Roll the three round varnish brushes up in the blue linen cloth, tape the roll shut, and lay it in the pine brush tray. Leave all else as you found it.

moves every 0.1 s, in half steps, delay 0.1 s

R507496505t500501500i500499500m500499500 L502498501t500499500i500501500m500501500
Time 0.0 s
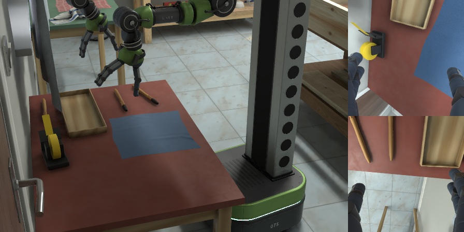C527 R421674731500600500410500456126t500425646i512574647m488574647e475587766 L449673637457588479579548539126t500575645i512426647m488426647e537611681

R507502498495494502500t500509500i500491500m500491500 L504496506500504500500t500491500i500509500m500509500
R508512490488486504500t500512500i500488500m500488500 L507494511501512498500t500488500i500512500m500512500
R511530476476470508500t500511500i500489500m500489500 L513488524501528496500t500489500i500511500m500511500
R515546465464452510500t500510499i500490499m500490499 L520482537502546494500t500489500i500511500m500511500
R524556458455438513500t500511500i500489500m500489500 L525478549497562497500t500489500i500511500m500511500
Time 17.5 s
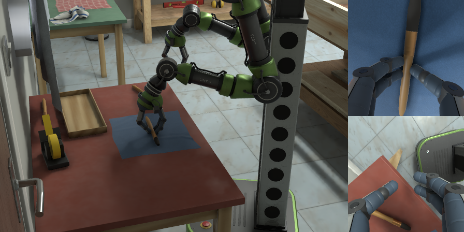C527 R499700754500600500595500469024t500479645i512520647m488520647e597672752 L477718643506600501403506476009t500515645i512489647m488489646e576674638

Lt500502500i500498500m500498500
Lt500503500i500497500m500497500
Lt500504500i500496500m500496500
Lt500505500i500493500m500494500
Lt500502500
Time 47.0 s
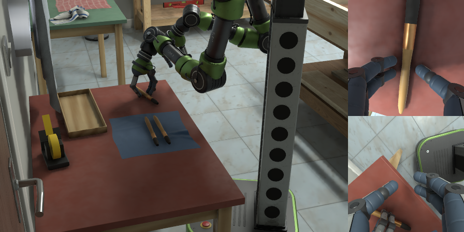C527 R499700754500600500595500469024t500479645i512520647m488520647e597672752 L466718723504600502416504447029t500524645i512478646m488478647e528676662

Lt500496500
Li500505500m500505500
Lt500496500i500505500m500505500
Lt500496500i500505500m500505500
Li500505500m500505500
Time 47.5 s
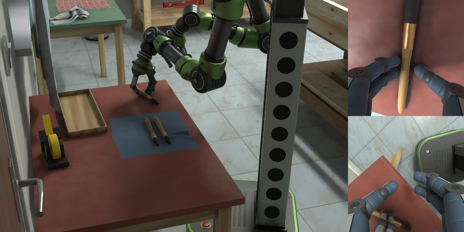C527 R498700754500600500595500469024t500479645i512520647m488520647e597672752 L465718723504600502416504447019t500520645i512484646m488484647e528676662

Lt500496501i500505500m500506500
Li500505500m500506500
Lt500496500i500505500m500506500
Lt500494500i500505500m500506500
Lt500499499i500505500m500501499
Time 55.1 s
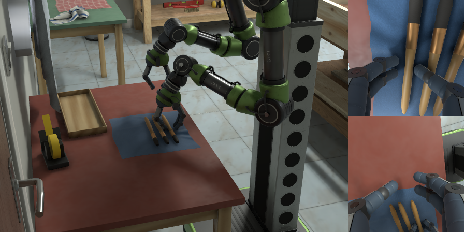C527 R481700699500600500600500509024t500479645i512520647m488520647e572672735 L493718649505600501403505475023t500521645i512481646m488481647e577679604

R517504476500494500500 L500498500
R534510455500488500500 L500484500
R547516434500484500500 L503468497i500499500
R556518423500480500500 L511442481
R556518423500480500500 L523426460499500502500
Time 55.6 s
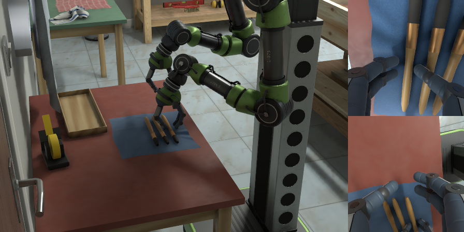C527 R486702691500600500599500515024t500479645i512520647m488520647e569671744 L493715648505600501403505475024t500521645i512480646m488481647e577679605

R544514437498484499500 L541434430499502504500
R531510456498488499500 L558456404498502506500
R520506475 L568478389498500506500
R510502489 L568490389498500506500
L554494409
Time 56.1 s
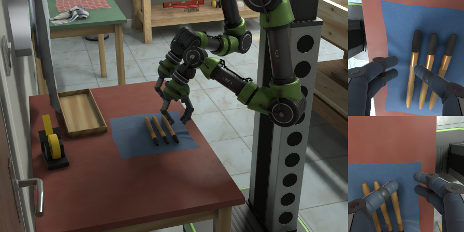C527 R494704681500600500597500525024t500479645i512520647m488520647e563671750 L502705632502600501403502476024t500521645i512480646m488481647e595674598

L539496435499500504500
L522498463
hold
hold
hold
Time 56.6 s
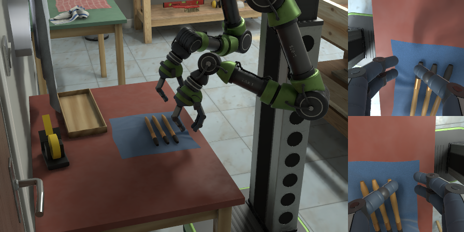C527 R494704681500600500597500525024t500479645i512520647m488520647e563671750 L509704621500600500403500475024t500521645i512480646m488481647e605670599

hold
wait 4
R498500499 L497500501
hold
L500500500
hold
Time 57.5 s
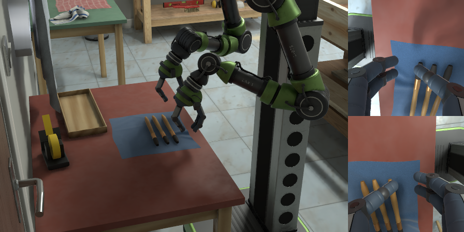C527 R494704681500600500597500525024t500479645i512520647m488520647e563671749 L509704621500600500403500475024t500521645i512480646m488481647e605670599

hold
hold
R506510500 L504512501
R511524500 L509524503
R515546499 L516546504
R518560498 L518560504
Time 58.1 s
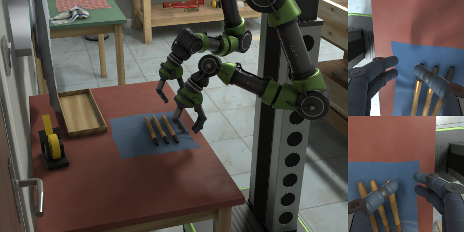C527 R495708680500600500597500525024t500479645i512520647m488520647e564670751 L510708621500600500403500475024t500521645i512480646m488481647e607669598

R515560499 L516562504
R511552500 L509552503
R506538500 L504536501
R503524499 L502524501
R500512500
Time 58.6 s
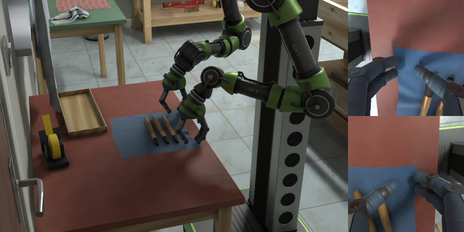C527 R497718680500600500597500525024t500479645i512520647m488520647e564669755 L512718622500600500403500475024t500521645i512480646m488481647e609667595

hold
L500502500
hold
Lm500499499
hold
Lm500498500
R500504500 L500504500i500500501m500499501
Lm500499500
Lt500497499i500502499m500503499
Rt500504500i500495500m500495500 Lt500489496i500508497m500509497
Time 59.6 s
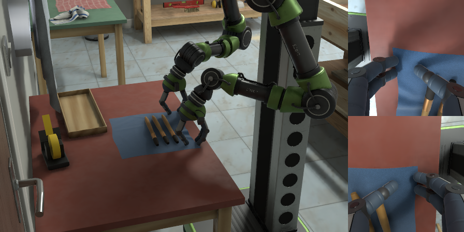C527 R497718680500600500597500525024t500479645i512520646m488520647e564669755 L512718622500600500403500475023t500521645i512480646m488480646e609667595

R498506499 Lt500479491i500516494m500516494
Rm500495500 L500504500t500474487i500521492m500521492
Rt500504500i500496500m500495500 Li500517493m500517493
Ri500496500m500495500 L500502500t500488495i500512496m500512496
R500500500t500503501i500496501m500495500 L500500500t500512509i500494506m500494506
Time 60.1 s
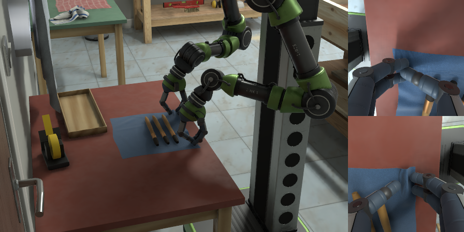C527 R497718680500600500597500525013t500484645i512514646m488514647e564669754 L512719622500600500403500475000t500500636i512496641m488496641e609667595

Rt500504501i500496501m500495500 Lt500511509i500494506m500494506
Ri500496500m500495500 Lt500508507i500497504m500497504
Rt500505500i500494500m500495500 Lt500501503i500500502m500500502
Rt500506500i500494500m500495500 Lt500499502i500502502m500502502
Rt500506500i500495500m500495500 Lt500498501i500503501m500503501
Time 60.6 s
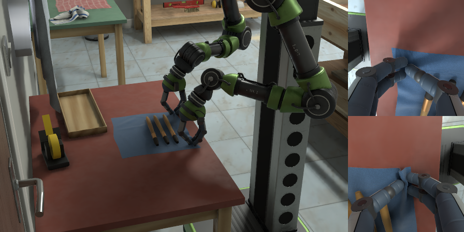C527 R497718680500600500597501525001t500489646i512507647m488508647e564669754 L512718622499600500403499475000t500507645i512494646m488494646e609667595

Rt500506500i500494500m500495500 Lt500497501i500504501m500504501
Rt500506500i500494500m500494500 Lt500496500i500505500m500505500
Rt500503499i500497499m500498499 Lt500495500
Rt500516492i500487494m500488494 Lt500490495i500508496m500508496
Rt500526484i500478488m500479488 L500506500t500486492i500511494m500511494
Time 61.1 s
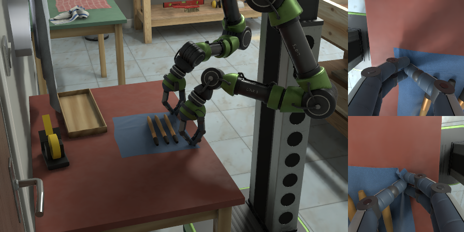C527 R497718680500600500597501525000t500493646i512504648m488504647e564669754 L512718622499600500403499475000t500505646i512497647m488497647e609667595

R500504500t500532479i500474484m500474485 L500502500t500495496i500503497m500503497
R500506500i500474485m500475486 L500496500t500509500i500489500m500490500
Rt500530480 L500492500t500517501i500484500m500484500
L500488500t500517501i500483501m500483501
L496490499
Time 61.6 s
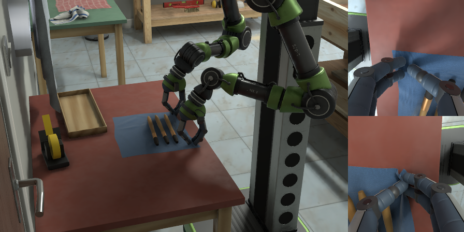C527 R497718680500600500597500525000t500495645i512503647m488503646e564669754 L512717622500600500403500475015t500517645i512486646m488486646e609667595

L494494498
L491498497i500497500m500497500
L492500497
L494504498
L496508499
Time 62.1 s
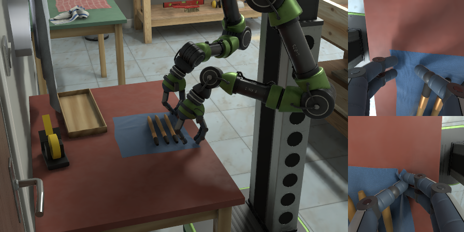C527 R497718680500600500597500525000t500495645i512503647m488503646e564669754 L511717621500600500403500475026t500522645i512479647m488479647e609668597

L498512499
L500512500
hold
hold
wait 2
L500506500
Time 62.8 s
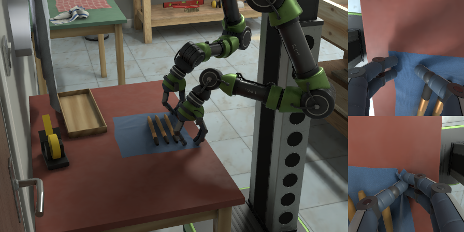C527 R497718680500600500597500525000t500495645i512503647m488503646e564669754 L510718621500600500403500475026t500522645i512479646m488479646e609668597

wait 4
Lt500496500i500504500m500504500
L500508500
Lt500496500i500504500m500504500
L500506500499500497500t500496500i500504500m500504500
Lt500496500i500504500m500504500
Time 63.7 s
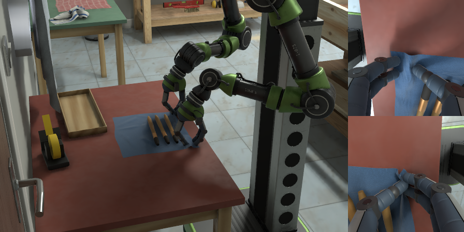C527 R497718680500600500597500525000t500495645i512503647m488503646e564669754 L510718621499600500403499475018t500518645i512483646m488484646e609668597

Lt500496500m500504500
Lt500496500i500504500m500504500
L502508501t500496501i500504501m500504501
Lm500504501
Lt500496500i500504500m500504500
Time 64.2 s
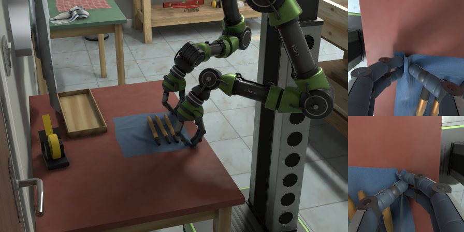C527 R497718680500600500597500525000t500495645i512503647m488503646e564669754 L510718621500600500403500475007t500513645i512489647m488489647e608668597

Lt500495500i500505500m500505500
L503508499i500505500m500505500
L503506499t500496500i500505500
Lt500496500i500505500m500505500
Lt500496500i500505500m500505500
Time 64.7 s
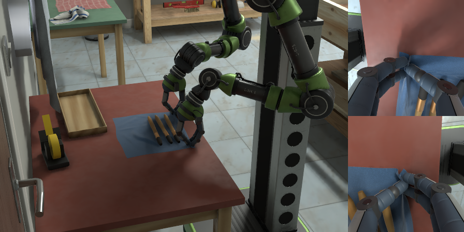C527 R497718680500600500597500525000t500495645i512503647m488503646e564669754 L510718622500600500403500475000t500508645i512495647m488494647e608668597

Lt500501500i500505500m500505500
Lt500492496i500506497m500506497
Lt500480490i500515492m500515492
Lt500471482i500522487m500522487
Lt500470481i500523486m500523486
hold
Li500522487m500523487
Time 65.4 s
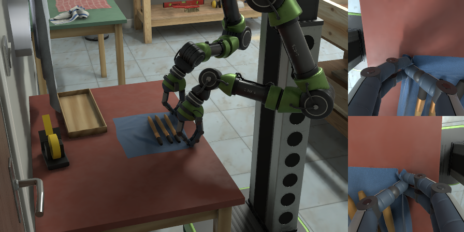C527 R497718680500600500597500525000t500495645i512503647m488503646e564669754 L510718621500600500403500475000t500507645i512498646m488497646e608668597

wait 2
R502504501 L503506499
R504504501 L506506500
R509502503 L510504502
R515500505 L516502504
R523498506 L524498504
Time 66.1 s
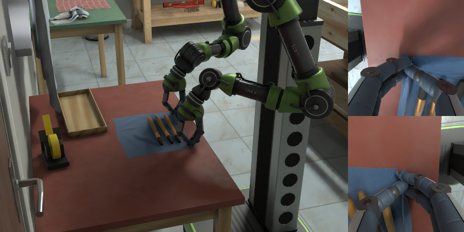C527 R497718680500600500597500525000t500495645i512503647m488503646e564669756 L511718622500600500403500476000t500507645i512498646m488497646e609668596

R527496508501500498500 L530496507
R535496510 L536494507500500500500
R539494510 L539494510
R545496512 L545496512
R548496513 L548498513
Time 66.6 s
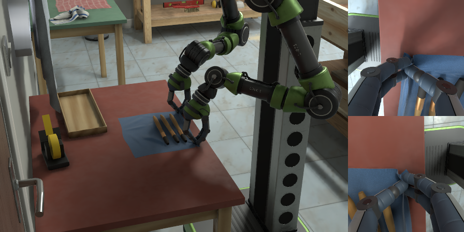C527 R504717682500600500597500525000t500495645i512503647m488503646e561666763 L517717623500600500403500475000t500507645i512498646m488497646e612664588

R550498514 L551498512
R551496512 L551496512
R543488509 L545488510
R531478509 L531476507
R502464501 L502464501
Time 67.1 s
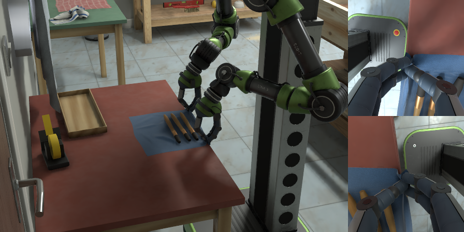C527 R514716684500600500597500525000t500495645i512503647m488503646e552662772 L527716626500600500403500476000t500506645i512498646m488497646e610659574

R472458494 L470460493
R445464486 L447464487
R432476483 L434476482
R428492482 L428492480
R430506483 L430506481
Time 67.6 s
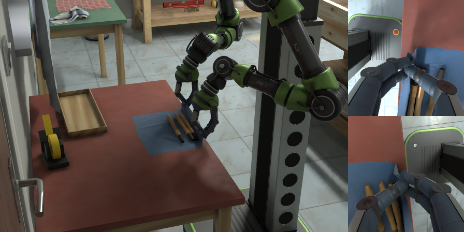C527 R506709682501600500597499525000t500495645i512503647m488503646e561667762 L520710624501600500403501475000t500506645i512498646m488497646e611665589

R438518484 L438518484
R447524487 L448522485
R463522491 L461520490
R474516495t500529481i500476486m500477487 L473516492t500472482
R484508496t500521487i500484490m500485491 L484510496t500480488i500514491m500515491
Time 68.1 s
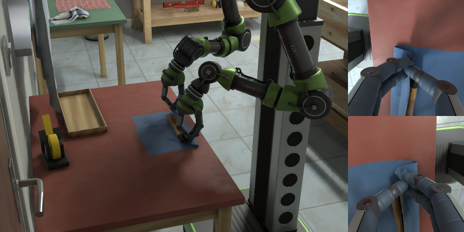C527 R495713680501600500597499525000t500495645i512503647m488503646e563671751 L509713621501600500403501475000t500506645i512498646m488497646e606670599

R490504498t500504496i500499497m500500497 L491504497t500496496i500499497m500500497
R492502497t500491500i500510500m500511500 L492500497t500508500i500489500m500490500
R494500498t500488501i500512500m500513501 L494500498t500511501i500487501m500488501
Rt500487502i500512501m500513502 Lt500512503i500487502m500488502
R498498499t500494501i500506501m500506501 L498498499t500506502i500494501m500494501
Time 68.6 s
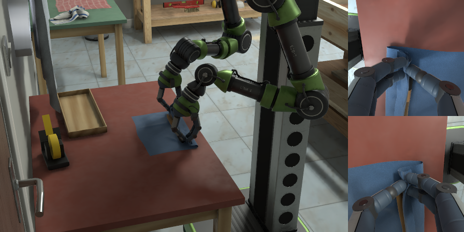C527 R493714679500600500597499525008t500487645i512512646m488512646e563671749 L507714620500600500403500475009t500514645i512488646m488488646e605670600

R498488499t500499500i500502500m500501500 L498488499t500501500i500499500m500499500
R498476499499500502500 L497476501499500502500t500497500i500503500m500503500
R501460496497500509500t500507498i500495498m500494498 L500460506498500510500t500495498i500503499m500504499
R508452495495500519500t500512496i500491497m500490497 L504452512495500519500t500498500i500502500m500502500
R516462491493500531500t500515493i500488495m500488495 L513462517492500529500t500495499i500504499m500504499
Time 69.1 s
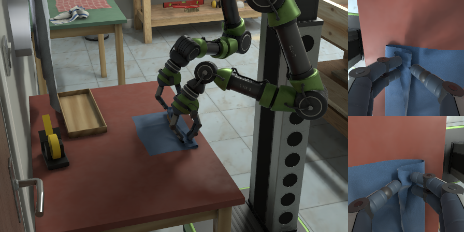C527 R492709679498600499597502525010t500486645i512514646m488513646e563671751 L506710621498600499403497475011t500514645i512486646m488486646e605670598

R525478490492500540500t500511495i500491497m500491497 L517478523489500536500t500501500i500499500m500499500
R523492489491500537500t500493504i500505503m500505503 L517492523491500537500t500501500i500500501m500500501
Rt500490505 Lt500502501i500499501m500499501
Rm500507503
R501500498i500503501
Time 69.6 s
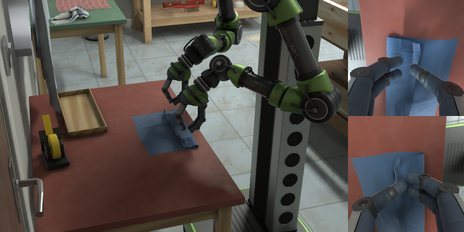C527 R496706677476597494594525524005t500489645i512511646m488511646e555666764 L508706624476597494406475476011t500514645i512487647m488487647e607664582

hold
hold
hold
hold
hold
R508504496497500514500 L505504508495500513500
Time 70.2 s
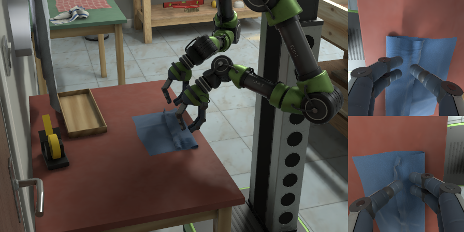C527 R496706677476597494594525524009t500486645i512513647m488513647e555666764 L508706624476597494406475476011t500514646i512487647m488487647e607664582

R515510493493500530500 L509508516492500527500
R521512489489500541500 L513512524490500539500
R520512486488500545500 L510514525490502545500
R521512484488500545500 L509512527489502547500
R521514484488500545500 L509512527489502547500
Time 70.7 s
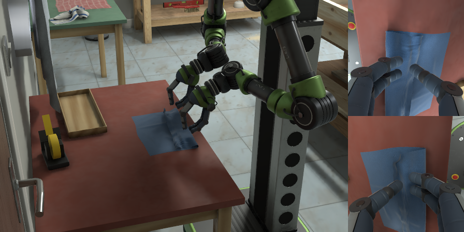C527 R499708675452587489585549521010t500486645i512513647m488513647e536664771 L510708628453587487415451479011t500514646i512487647m488487647e592662564

R521514482488500545500 L511512528489500547500
R519514483489498543500 L509514527491500543500
R507522488491498531500 L502522518493500531500
R493530491 L489530507
R483528494 L481526499
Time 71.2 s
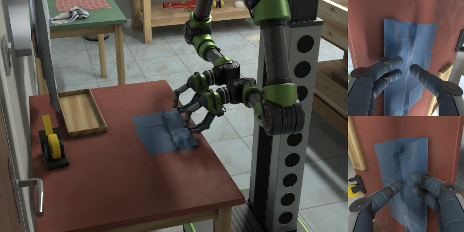C527 R500711671432571482569570518010t500486645i512513647m488513647e523667764 L510711632432571483431429483011t500514646i512487647m488487647e574665562

R479516494 L478516496
R478506496 L479506494
R476502496 L479504494i500499500m500498500
R476502496 L477502494
R474502495m500503501 L477502494i500497501
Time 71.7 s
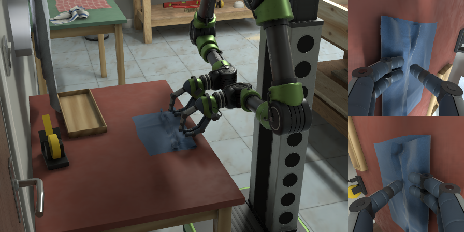C527 R496713670432571482569571517008t500486645i512511646m488511646e529667765 L505713631431571482432429482008t500514646i512489646m488490646e581665565

R476500496i500502501 L477500494m500496501
R476500496i500503501m500504501 L477502494i500496501m500495501
R476500496 L477502494
R474502495m500505501 L477502494i500496502m500494502
R474502495i500503501 L477504494i500495502
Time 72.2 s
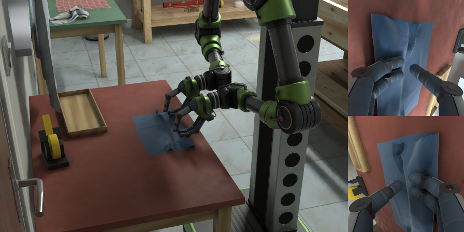C527 R491713669432571482569570517008t500486645i512512646m488511646e536667766 L500713630432571482431429483008t500514646i512489646m488489646e587666568

R474502495 L475504493m500494502
R475502493m500505502 L475506493i500495501m500494502
R475504493m500506502 L475506493i500494501
R474504495 L477506494m500493502
R474504495 L477504494
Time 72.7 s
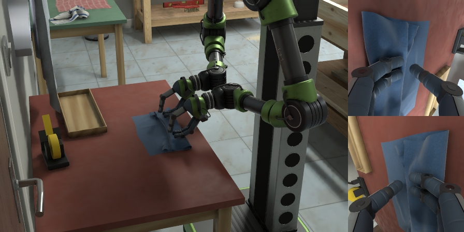C527 R486713668432571482569570517009t500486645i512513647m488511646e542668765 L496713629432571483431430483009t500514646i512488646m488488646e593666572

R474504495m500506502 L477504494
R474504495m500506502 L477504494
R474504495 L475504493m500493502
R474504495 L475504493
R474504495m500506501 L475506493i500495502
